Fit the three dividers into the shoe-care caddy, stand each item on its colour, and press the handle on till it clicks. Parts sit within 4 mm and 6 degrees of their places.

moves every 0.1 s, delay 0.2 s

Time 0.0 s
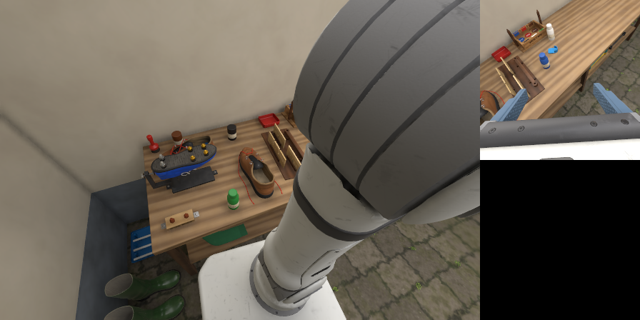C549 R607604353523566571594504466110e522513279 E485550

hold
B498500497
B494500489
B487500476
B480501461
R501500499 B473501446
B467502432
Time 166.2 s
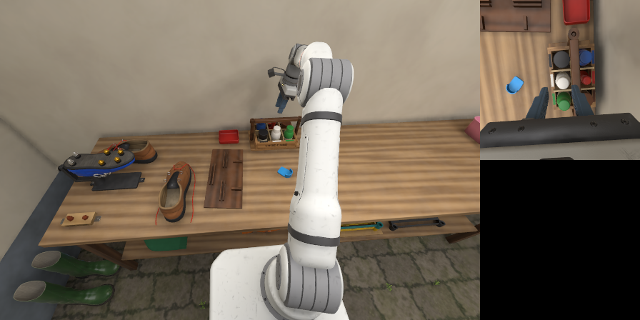C550 R542630442478598499491499600038e544551353 E495550

R499496495499500503500
R499500499
hold
hold
hold
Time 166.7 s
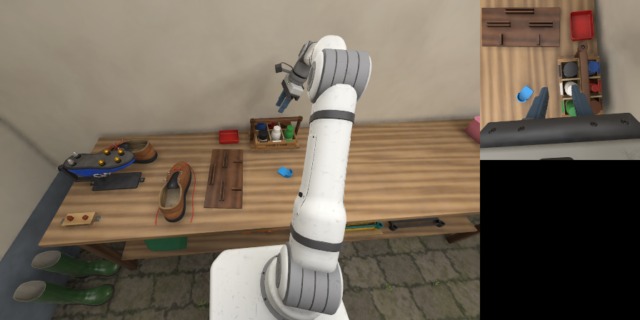C550 R541625437466594498491500600038e547546349 E495550

hold
hold
hold
hold
hold
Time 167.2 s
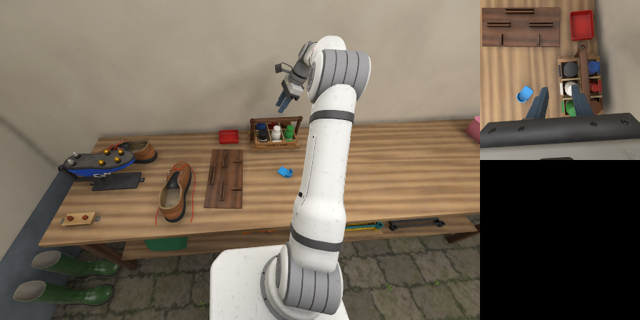C550 R541625437466594497491500600038e547546349 E495550

hold
hold
hold
hold
hold
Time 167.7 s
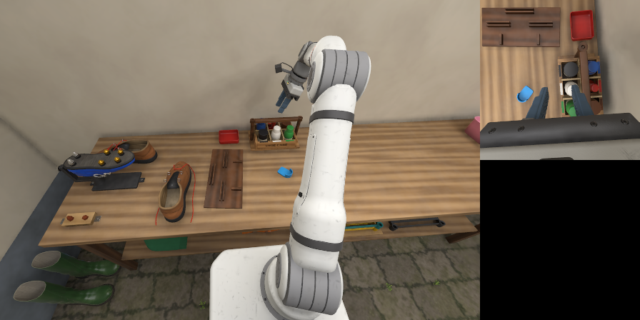C550 R541625437466594497491500600038e547546349 E495550

done
